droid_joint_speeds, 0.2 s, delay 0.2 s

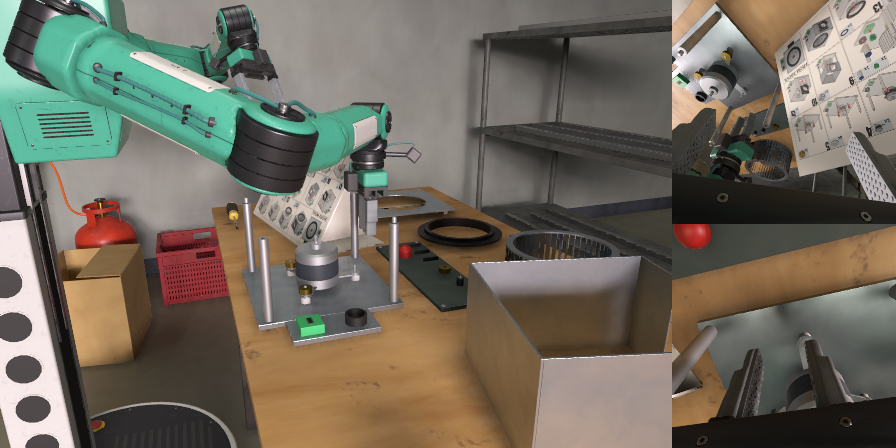R joints 62 42 -74 99 -110 90 57, 580 -211 113, -2 0 -100, -4 -100 0, 36. L joints 78 50 -65 136 85 -80 39, 437 107 344, 22 -42 -88, 73 67 -14, 110. Torso joints 712. Base. Camera 251 -1157 439, 26 92 -30, 96 -28 -3

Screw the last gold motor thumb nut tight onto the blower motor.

[0.10, -0.29, 0.01, -0.88, 0.02, -0.13, -0.57, 0.68, 0.00, 0.00, 0.00, 0.00, 0.00, 0.00, 0.00, 0.00, 0.000, 0.000, 0.000, 0.00]
